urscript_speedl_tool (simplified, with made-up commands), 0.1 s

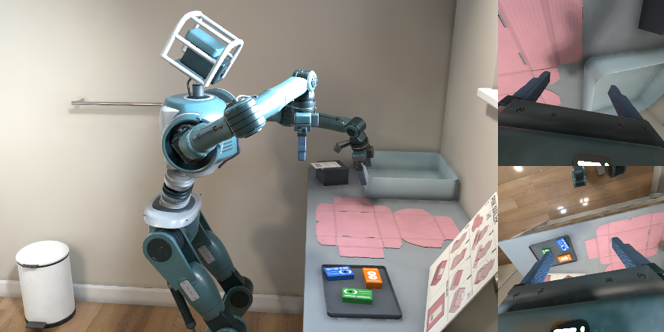R 156 458 1568, 0 100 0, 11 0 99, 110. L 449 676 2007, 29 93 24, 32 -33 89, 110. Base. Camera 1599, 0 31 95, 100 0 0

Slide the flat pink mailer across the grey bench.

right: speedl(in_tool([0.000, 0.000, 0.000, 0.00, 0.00, 0.00]), a=5)
right: rq_move(0)
left: speedl(in_tool([0.024, -0.050, -0.019, 0.53, 0.42, -0.50]), a=5)
left: rq_move(0)
set_base([0.000, 0.000, 0.00])
